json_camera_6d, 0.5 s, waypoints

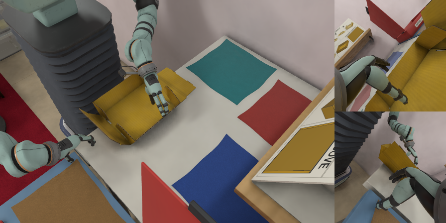R -274 125 842, 14 46 88, 70 -67 24, 66, tips 12 0 105, 18 78 106, 3 78 105. L -30 -13 899, 21 83 52, -42 -41 81, 81, tips 13 10 103, 17 -89 104, 3 -79 106. Base. Camera 780, -1 -58 -81
{"right": {"position": [-0.274, 0.125, 0.842], "rotation": [-0.698, -0.583, 0.416, 0.702, -0.673, 0.235], "gripper": 0.066, "thumb": [0.012, 0.000, 0.105], "index": [0.018, 0.078, 0.106], "middle": [0.003, 0.078, 0.105]}, "left": {"position": [-0.030, -0.013, 0.899], "rotation": [-0.883, 0.392, -0.260, -0.419, -0.405, 0.812], "gripper": 0.081, "thumb": [0.013, 0.010, 0.103], "index": [0.017, -0.089, 0.104], "middle": [0.003, -0.079, 0.106]}, "base": [0.000, 0.000, 0.000]}

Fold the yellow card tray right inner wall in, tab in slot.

{"right": {"position": [-0.274, 0.125, 0.842], "rotation": [-0.698, -0.583, 0.416, 0.702, -0.673, 0.235], "gripper": 0.066, "thumb": [0.012, 0.000, 0.105], "index": [0.018, 0.078, 0.105], "middle": [0.003, 0.079, 0.105]}, "left": {"position": [-0.029, -0.009, 0.905], "rotation": [-0.882, 0.392, -0.260, -0.419, -0.405, 0.812], "gripper": 0.081, "thumb": [0.013, 0.010, 0.103], "index": [0.017, -0.089, 0.104], "middle": [0.003, -0.089, 0.105]}, "base": [0.000, 0.000, 0.000]}
